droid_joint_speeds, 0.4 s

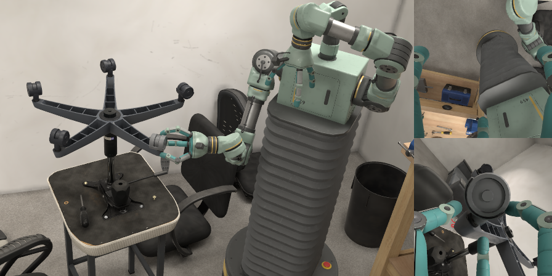R joints 22 1 -10 113 -42 -92 134, 549 -367 1102, 54 -84 0, -75 -48 46, 63, tips 0 -40 147, 33 20 146, -34 20 147. L joints 137 9 -93 81 -90 127 -60, 383 -8 1361, 0 0 -100, 0 -100 0, 142, tips 0 82 147, 71 -41 147, -71 -41 147. Torso joints 431. Camera 1857 393 2167, -75 -35 -56, -47 88 8

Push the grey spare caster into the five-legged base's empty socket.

[0.01, -0.10, -0.06, 0.04, -0.08, -0.06, -0.04, 0.60, 0.000, 0.000, 0.000, 0.006, 0.001, 0.001, 0.000, 0.000, 0.000, 0.00, 0.00, 0.00, 0.01, 0.00, 0.00, 0.01, 0.00, 0.000, 0.000, 0.000, 0.000, 0.000, 0.000, 0.000, 0.000, 0.000, 0.000]
